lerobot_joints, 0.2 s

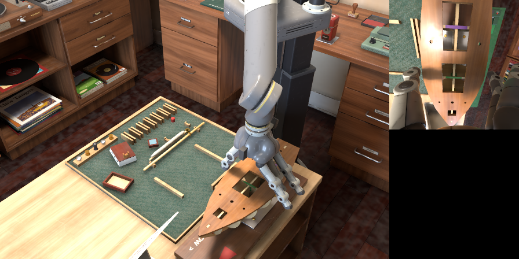R joints -52 55 6 83 -19 49 -66, 407 527 968, 0 1 -100, -38 92 1, 152, tips 0 -92 176, 30 125 157, 0 91 178, -30 124 157. Torso joints 926. Base. Camera 888 1158 1806, -34 -69 -64, -89 46 -2
{"j1.pos": -52.1, "j2.pos": 54.8, "j3.pos": 5.6, "j4.pos": 82.8, "j5.pos": -18.8, "j6.pos": 49.3, "j7.pos": -65.8, "grip.pos": 100, "thumb_x.pos": 0.0, "thumb_y.pos": -92.3, "thumb_z.pos": 176.2, "index_x.pos": 30.3, "index_y.pos": 124.8, "index_z.pos": 157.0, "middle_x.pos": 0.0, "middle_y.pos": 90.8, "middle_z.pos": 177.9, "ring_x.pos": -30.3, "ring_y.pos": 124.5, "ring_z.pos": 156.7, "t1.pos": 926.0, "forward.pos": 0.0, "left.pos": 0.0, "turn_left.pos": 0.0}

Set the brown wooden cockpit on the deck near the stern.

{"j1.pos": -52.0, "j2.pos": 54.2, "j3.pos": 5.7, "j4.pos": 82.9, "j5.pos": -19.0, "j6.pos": 49.9, "j7.pos": -66.0, "grip.pos": 100, "thumb_x.pos": 0.0, "thumb_y.pos": -87.9, "thumb_z.pos": 176.1, "index_x.pos": 30.3, "index_y.pos": 124.9, "index_z.pos": 157.0, "middle_x.pos": 0.0, "middle_y.pos": 85.3, "middle_z.pos": 177.9, "ring_x.pos": -30.3, "ring_y.pos": 124.6, "ring_z.pos": 156.6, "t1.pos": 926.1, "forward.pos": 0.0, "left.pos": 0.0, "turn_left.pos": 0.0}
